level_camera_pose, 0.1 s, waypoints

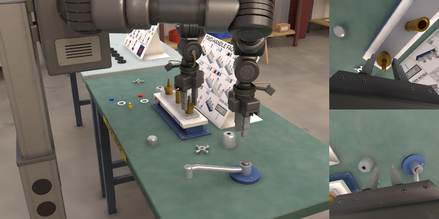R 234 553 1031, 0 100 0, 36 0 -93, 29. L 77 540 1214, 0 100 0, 70 0 72, 45. Base. Camera 1505, -1 42 91, 100 2 0
R558638508500600500536500407029 L519635554500600500570500572045 B500500500

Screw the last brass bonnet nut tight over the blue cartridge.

R558638508499600500535500406029 L519635554500600500537500593005 B501500500
